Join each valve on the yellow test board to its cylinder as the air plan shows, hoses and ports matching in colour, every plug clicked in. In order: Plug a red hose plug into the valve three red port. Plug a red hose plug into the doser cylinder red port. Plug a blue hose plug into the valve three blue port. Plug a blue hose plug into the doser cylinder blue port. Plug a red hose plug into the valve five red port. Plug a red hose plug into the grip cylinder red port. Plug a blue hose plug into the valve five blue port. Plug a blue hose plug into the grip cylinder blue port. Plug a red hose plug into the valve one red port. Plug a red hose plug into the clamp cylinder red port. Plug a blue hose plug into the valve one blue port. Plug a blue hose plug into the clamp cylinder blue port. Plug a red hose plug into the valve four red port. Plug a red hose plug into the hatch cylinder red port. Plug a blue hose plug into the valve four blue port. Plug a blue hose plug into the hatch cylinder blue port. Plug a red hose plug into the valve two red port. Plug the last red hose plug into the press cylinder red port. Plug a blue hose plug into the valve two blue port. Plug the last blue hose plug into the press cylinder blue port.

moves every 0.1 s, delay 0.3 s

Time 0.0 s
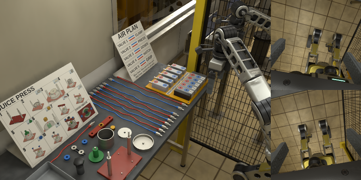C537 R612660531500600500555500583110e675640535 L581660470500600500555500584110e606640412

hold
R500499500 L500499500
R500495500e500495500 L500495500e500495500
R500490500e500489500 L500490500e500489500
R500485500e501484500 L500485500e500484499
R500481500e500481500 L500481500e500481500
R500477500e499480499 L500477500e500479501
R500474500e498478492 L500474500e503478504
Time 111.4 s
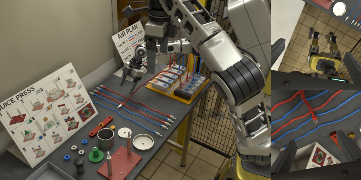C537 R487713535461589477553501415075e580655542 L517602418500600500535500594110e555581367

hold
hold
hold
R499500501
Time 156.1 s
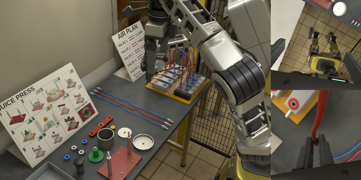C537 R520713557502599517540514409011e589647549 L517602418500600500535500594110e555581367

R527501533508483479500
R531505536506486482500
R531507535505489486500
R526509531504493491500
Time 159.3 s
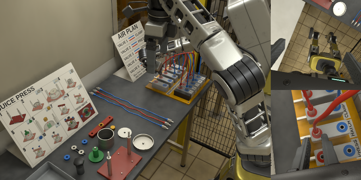C537 R534716578539580546580496440021e581650544 L517602418500600500535500594110e555581367

R491498457471482505500
R500504459471477500500
R507508460472475497500
R509509461473474496500
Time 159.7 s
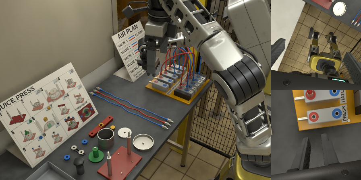C537 R524710561520596518588491453021e584646546 L517602418500600500535500594110e555581367

R510509462474474495500
R509508462474474495500
R509508461474473496500
R509508462474473496500
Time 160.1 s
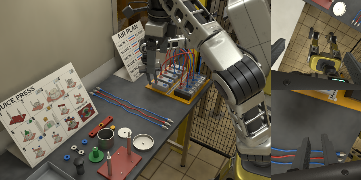C537 R527713543523596486597476496021e586649547 L517602418500600500535500594110e555581367

R509509462475474495500
R509509462475474495500
R510509462474474496500
R509511464476475496500
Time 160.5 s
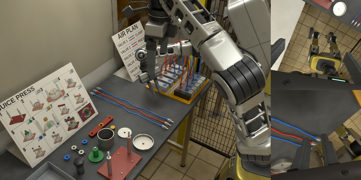C537 R531716527540584463587478544021e580656543 L517602418500600500535500594110e555581367

R506518473483482497500
R504523484490490498500
R502516494495495499500e492507484
hold
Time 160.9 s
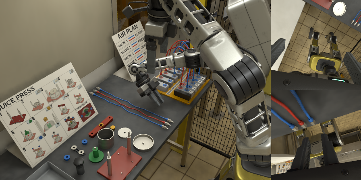C537 R534721510561565455563496578021e571665532 L517602418500600500535500594110e555581367

hold
hold
R506508496
R513515492
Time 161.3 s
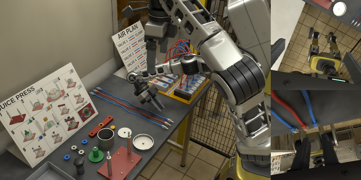C537 R535726508565561455557500582021e567669525 L517602418500600500535500594110e555581367

R517517490
R515516490
R511515493
R506512496
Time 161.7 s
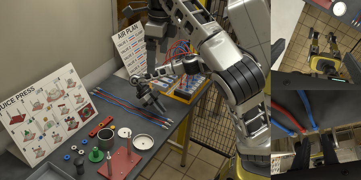C537 R539731506565561455557500582021e570671527 L517602418500600500535500594110e555581367

R503509498
R501506499
hold
hold
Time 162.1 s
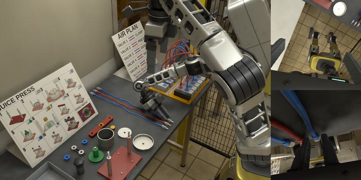C537 R543737503565561455557500582021e573674530 L517602418500600500535500594110e555581367

R500500500500500500479
hold
hold
hold
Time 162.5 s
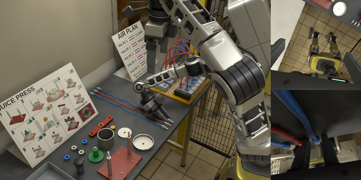C537 R543738503565561455557500582021e573674530 L517602418500600500535500594110e555581367

hold
hold
R501487500501500501500
R501473501502500502500
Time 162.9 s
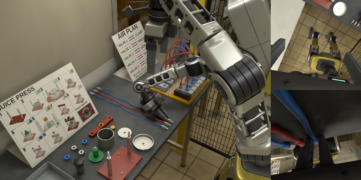C537 R543738503565561455557500582011e573674530 L517602418500600500535500594110e555581367

R504464502504500506500
R509462502507500511500
R512460503510500515500
R514458504512500518500e533464531
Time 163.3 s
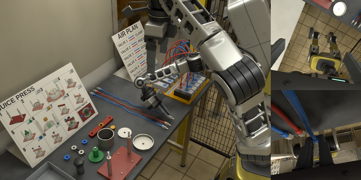C537 R543730503563564456557500582011e575671534 L517602418500600500535500594110e555581367

R517457505514500520500
R521458508516500522500
R524463515517500524500
R528475523517500525500
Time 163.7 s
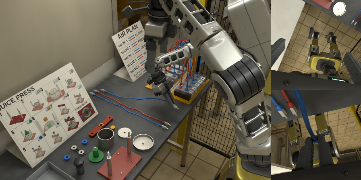C537 R549712505544584469557500582011e588658548 L517602418500600500535500594110e555581367

R532489531517500524500
R533504538516500522500
R533514542513500519500
R533517543509499515500
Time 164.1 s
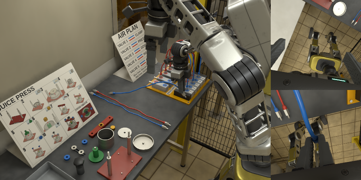C537 R560699513509599493558500582011e610647557 L517602418500600500535500594110e555581367

R531516544506499512500
R529514545505499512500
R527511546508500513500e567496463 Le500500499
R525509546512501514500e556497461
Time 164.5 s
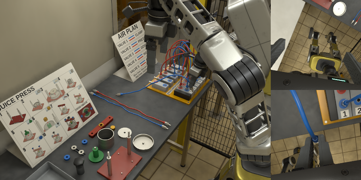C537 R574704531482598510557502582011e645647557 L517602418500600500535500594110e555581367

R523507546513502513500e544496463
R523507546511502511500e534495467
R522507546508501509500e522494475
R519507545506500508500e512497484
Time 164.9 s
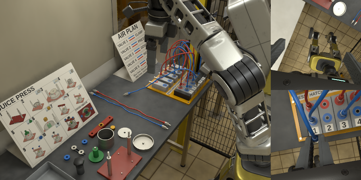C537 R586709551463590523557502582011e674646541 L518602418500600500535500594110e555581366

R511508541504500506500e503500496
R496509531502500504500e492504510
R486511520e486508517
R490514509e489507513
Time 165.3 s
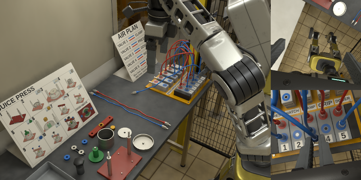C537 R595712571452581533557500582011e685644530 L517602418500600500535500594110e555581367

R497515502
R500514499
R500510500
R499505500
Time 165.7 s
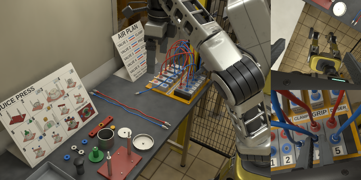C537 R591718578450580534557500582011e681646535 L517602418500600500535500594110e555581366

R500503500
hold
hold
R500508500
